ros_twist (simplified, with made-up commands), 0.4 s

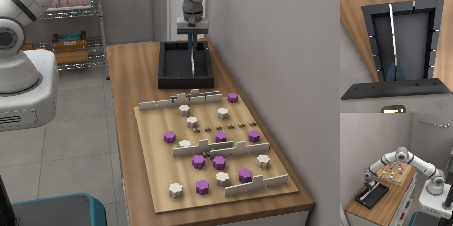R 657 207 77, 0 0 -100, -98 20 0, 3. Base. Camera 325 -1080 723, 15 80 -57, 98 -19 -1

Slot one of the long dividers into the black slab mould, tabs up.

twist: {linear: {x: 0.001, y: -0.003, z: -0.031}, angular: {x: 0.00, y: 0.00, z: 0.00}}
gripper: {position: 0.000}
cmd_vel: {linear: {x: 0.000, y: 0.000}, angular: {z: 0.000}}
